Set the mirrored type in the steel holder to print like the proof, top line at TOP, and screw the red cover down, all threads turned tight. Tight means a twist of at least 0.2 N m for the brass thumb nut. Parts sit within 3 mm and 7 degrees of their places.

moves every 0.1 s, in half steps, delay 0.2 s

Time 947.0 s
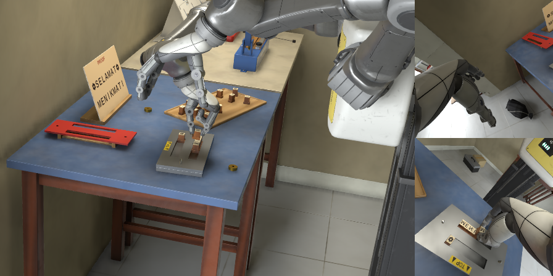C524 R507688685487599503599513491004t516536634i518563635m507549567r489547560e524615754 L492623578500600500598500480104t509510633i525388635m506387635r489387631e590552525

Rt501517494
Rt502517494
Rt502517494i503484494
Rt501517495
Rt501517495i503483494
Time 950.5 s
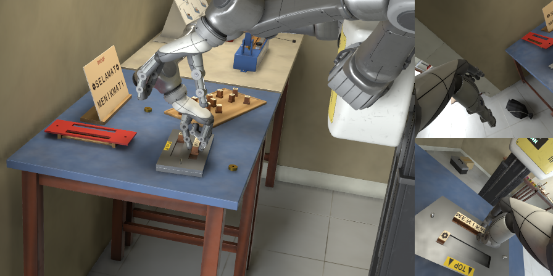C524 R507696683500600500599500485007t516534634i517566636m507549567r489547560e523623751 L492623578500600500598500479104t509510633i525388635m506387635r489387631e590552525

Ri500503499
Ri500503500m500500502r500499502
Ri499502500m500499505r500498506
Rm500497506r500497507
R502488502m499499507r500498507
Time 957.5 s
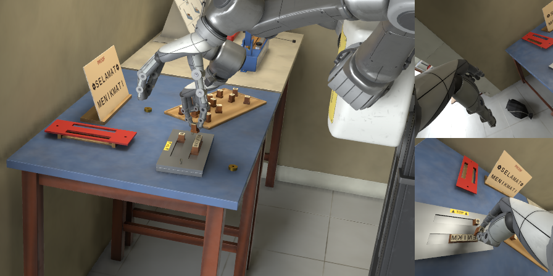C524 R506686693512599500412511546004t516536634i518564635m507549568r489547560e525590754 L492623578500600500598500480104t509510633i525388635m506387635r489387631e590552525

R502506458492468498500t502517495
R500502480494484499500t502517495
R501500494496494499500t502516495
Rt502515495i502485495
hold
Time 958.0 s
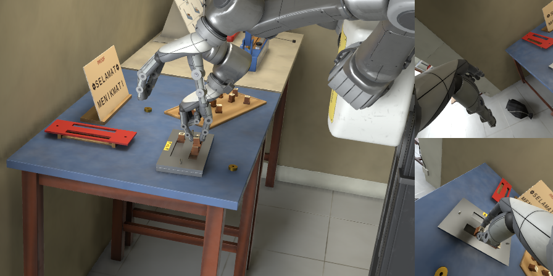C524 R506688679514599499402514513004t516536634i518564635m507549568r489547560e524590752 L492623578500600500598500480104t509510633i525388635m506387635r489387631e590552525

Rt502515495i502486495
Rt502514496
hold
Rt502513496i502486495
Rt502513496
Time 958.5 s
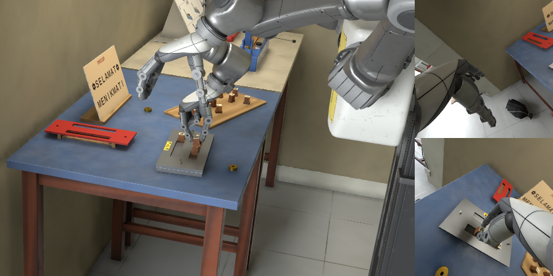C524 R506688679514599498402514513004t516536634i517564636m507549568r489547560e524590752 L492623578500600500598500480104t509510633i525388635m506387635r489387631e590552525

R502498502t502513496
Rt502513496i502487496
hold
hold
R501508504500504500500
R500518508500506500500
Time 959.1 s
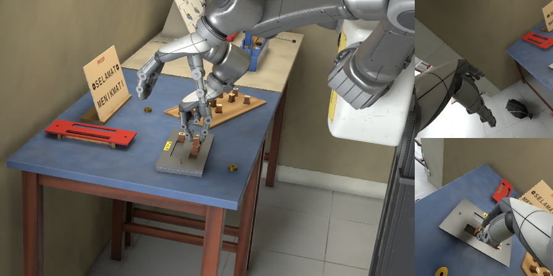C524 R506688679514599498402514513004t516536634i517564636m507549568r489547560e524590752 L492623578500600500598500480104t509510633i525388635m506387635r489387631e590552525

R501522506500506500500t502512497i502488496
R501520504i501488496
R501516504t501511497
R499510504i501489496
R497508504t502510497
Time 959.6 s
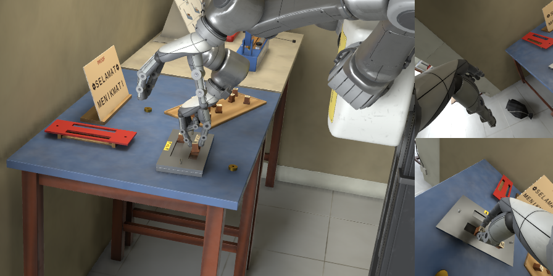C524 R506693680514599498402515516004t516536634i517564636m507549568r489547560e523594752 L492623578500600500598500480104t509510633i525388635m506387635r489387631e590552525

R498508502502500502500i502490497
R504506503502500509500
R507504504503500517500t502512496i502488496
R509504504502500519500
R510506502502500519500
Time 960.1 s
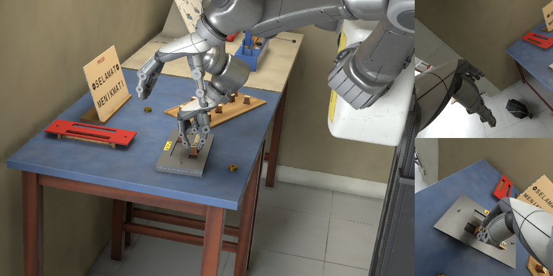C524 R505695681509600499402509517004t516536634i517564636m507549568r489547560e523596750 L492623578500600500598500480104t509510633i525388635m506387635r489387631e590552525

Rt502514496i502486495
Rt502515495i502485494
Rt502516495i502484494
R504498503t502516495
Rt502513496i502488496
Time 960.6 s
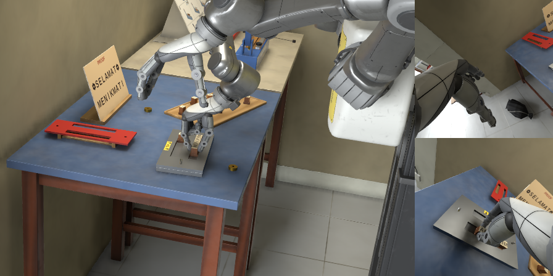C524 R506696681500600500401500517004t516536634i517564635m507549568r489547560e522598748 L492623578500600500598500479104t509510633i525388635m506387635r489387631e590552525

Rt501504499i501496499
Rt500499500i500501500
hold
Rt500499500
Rt500499500i500501500
Rt499497500i499503500
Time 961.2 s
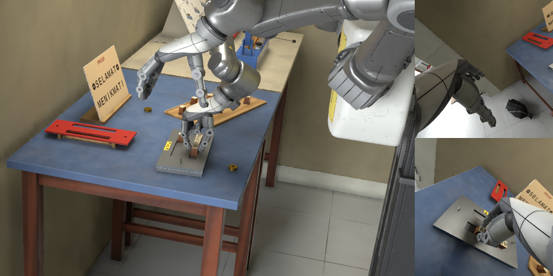C524 R506696681500600500401500517007t516534634i517566635m507549568r489547560e522598748 L492623578500600500598500479104t509510633i525388635m506387635r489387631e590552525

Rt499496500i499504500
Rt500498500m500500502r500499502
Ri500502500m500499505r500498506
R502496500m500497506r500497507
R502486500m499500505r500498507
R502476502m499500505r500499505
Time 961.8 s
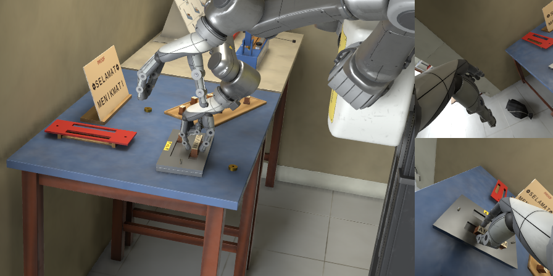C524 R506696681500600500401500517012t515531634i516570636m507548571r489545564e522598748 L492623578500600500598500479104t509510633i525388635m506387635r489387631e590552525

R502464502m500501504
R503458505m500501503
R506468522500506500500m500500502r500500501
R507482546500516500500m500500502
R511492576500526500500m500500502
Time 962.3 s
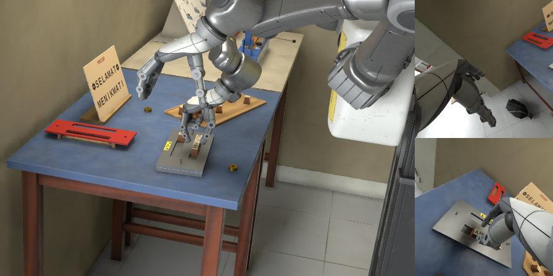C524 R506688682500600500401500517012t515531634i516571636m507548577r489544571e524591751 L492623578500600500598500479104t509510633i525388635m506387635r489387631e590552525

R512492600500534500500m500500502e536486566
R515492617500538500500
R517492628500542500500
R520496635502546500500
R520498635502546500500
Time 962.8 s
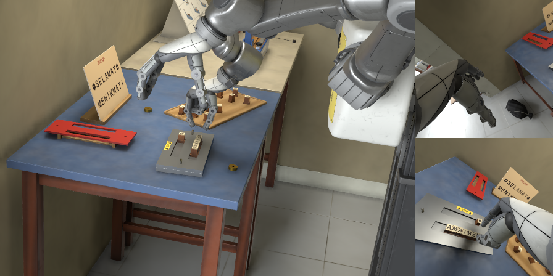C524 R509686705500600499410500543012t515531634i516571636m507547580r489544571e534588770 L492623578500600500598500479104t509510633i525388635m506387635r489387631e590552525

R518500634502546500500
R516500636502546500500e578490571
R516504636500546500500e581492563
R518506632500546498500e578496557
R518508624502542498500e570502547
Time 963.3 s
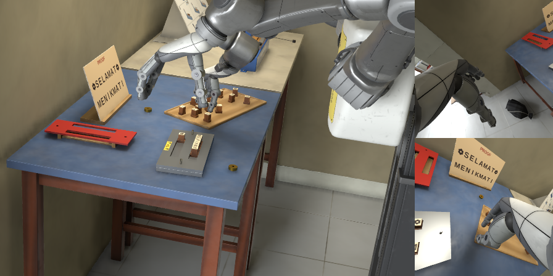C524 R513686741500600500435500576012t515531634i516571636m507547580r489544571e555586790 L492623578500600500598500479104t509510633i525388635m506387635r489387631e590552525

R514506611502538500500e560502537
R511506588502530500500e546504526
R510504561502520500500e528502514
R505502534502512500500
R503500517
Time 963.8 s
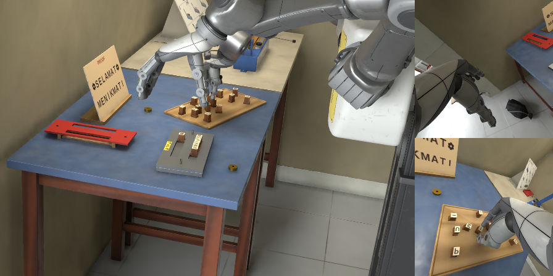C524 R516688769500600500464501593012t515531634i516571636m507547580r489544571e570587799 L492623579500600500598500479104t509510633i525388635m506387635r489387631e590552525

R501500504500502500500
hold
hold
hold
hold
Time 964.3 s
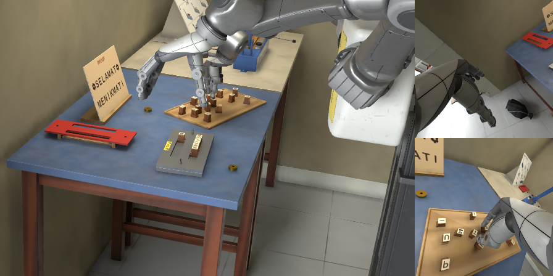C524 R517689772500600500468500595012t515531634i516571636m507547580r489544571e571587800 L492623579500600500598500479104t509510633i525388635m506387635r489387631e590552525

hold
hold
R502498498
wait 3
R498516500
R496532501
R498540502
R499538504
R502526500
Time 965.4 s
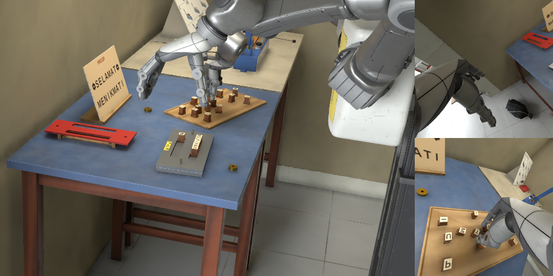C524 R516693772500600500468500595012t515531634i516571636m507547580r489544571e568590799 L492623579500600500598500480104t509510633i525388635m506387635r489387631e590552525

R502512500
hold
R502500500
hold
hold
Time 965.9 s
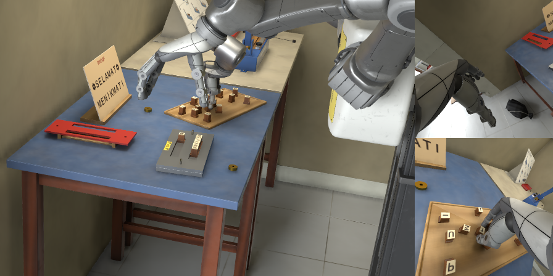C524 R516698773500600500468500595012t515531634i516571636m507547580r489544571e567592799 L492623579500600500598500479104t509510633i525388635m506387635r489387631e590552525

Rt500503500i500496500
Rt501505500i500495500
Ri501494500
Rt501504500i501495500
Rt500503499i500496499
Rt501510497i501490496m500500497r500500497
Rt502517494i503484493
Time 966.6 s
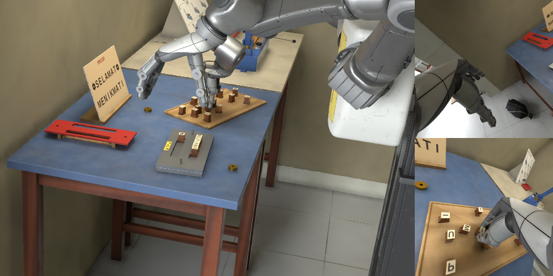C524 R516698773500600500468500595005t516535635i517565636m507547580r489544571e567592799 L492623579500600500598500479104t509510633i525388635m506387635r489387631e590552525

Rt502517494i503484494m500500496r500500497
R502490500t501517494m500500497r500500497
R502476498t501517494i502484494m500500497r500500497
R502460498t501516495i502483494m500500497r500500497
R502452500t501516495m500500497r500501497
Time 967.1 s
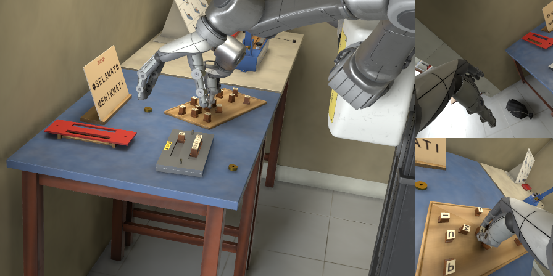C524 R516697773500600500468500595003t516537634i518564635m507547576r489544567e568591799 L492623579500600500598500479104t509510633i525388635m506387635r489387631e590552525

R500458488500508500500t502516495m500500497r500501497
R497472467502520502500t502517494m500500497r500501497
R495486436502538502500t502517494m500500497
R490488406500554502500t502517494m500500497r500501498e401518443
R489488383499568504500t501517494m500501497e385526424
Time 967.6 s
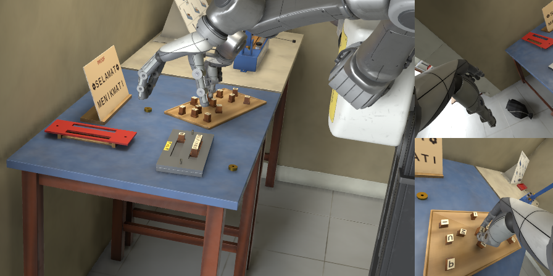C524 R515688768499600500477500597003t516536634i517564635m507548571r489545562e563589796 L492623579500600500598500480104t509510633i525388635m506387635r489387631e589552525

R488488367499580506500t501516495r500502499e385538414
R490490359497584505500t501516495e394546407
R488494357495586505500t501516495e407530404
R488496357495586505500t502517494e420526402
R488500357493586507500t502517494e436536412
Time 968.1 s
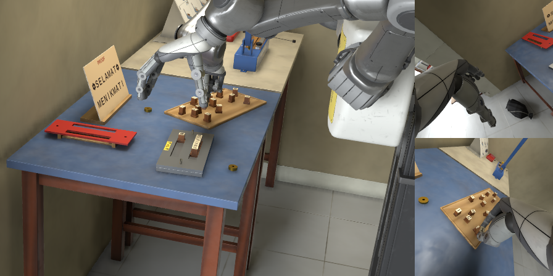C524 R512685736494600501543501590004t516536634i517564635m507549568r489547560e536597774 L492623578500600500598500480104t509510633i525388635m506387635r489387631e590552525

R488504357491586506500t502517494
R488506359491586506500t501517494
R488508365490584508500t501517494
R489510373488578508500t501517495
R491508394489564506500t501517495
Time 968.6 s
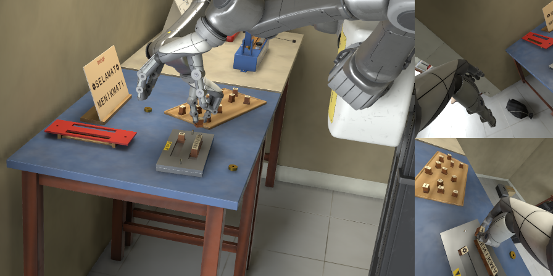C524 R508685698490599503593509535004t516537634i517564635m507549568r489547560e523607754 L492623578500600500598500480104t509510633i525388635m506387635r489387631e590552525

R493508421491548504500t501517494
R498506449493532505500t501517494
R499504473495518503500t501517494
R500502490497508504500t501516494
Rt501516494
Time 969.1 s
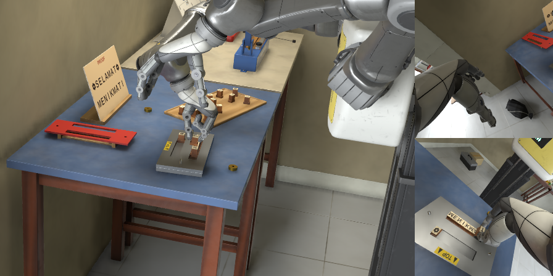C524 R506687676487599503599513489004t516537634i517564635m507549568r489547560e521613747 L492623578500600500598500480104t509510633i525388635m506387635r489387631e590552525

Rt501517494
R502498500498500500500t501517495
Rt501517495
Rt501517495
Rt501517494
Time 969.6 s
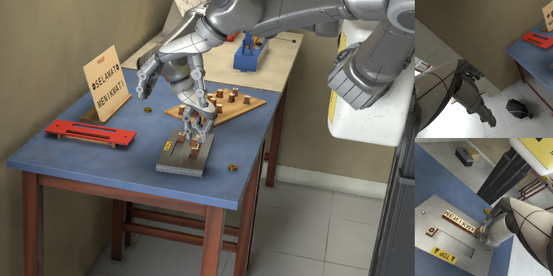C524 R506688675486599502598514487004t516536634i517564635m507549568r489547560e521613747 L492623578500600500598500480104t509510633i525388635m506387635r489387631e590552525

Rt501517494
R504500503t501517494
Rt501516494
Rt501516494
R502498502t501517494
Rt501517495
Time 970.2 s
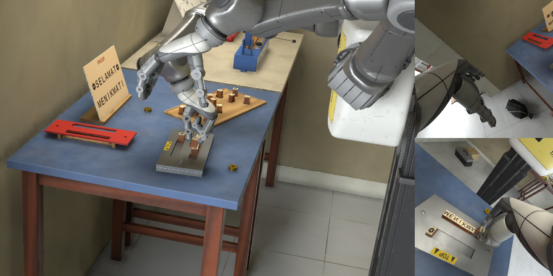C524 R506688676486599502598514487004t516537634i517564635m507549568r489547560e521613748 L492623578500600500598500479104t509510633i525388635m506387635r489387631e590552525

R502500502t501517495
R502508500t501517494
R500518498500502500500t501517494
R502522500t501517494
R504520503t501516494
R505516503t501516494
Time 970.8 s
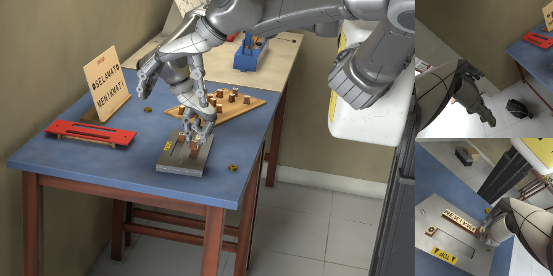C524 R505691675487599502598514486004t516537634i517564635m507549568r489547560e521615747 L492623578500600500598500480104t509510633i525388635m506387635r489387631e590552525

R508512502t501517494
R508508502t501517495
R506506501t501517495
R502506502499500494500t501517495
R497506505497500485500t501517494
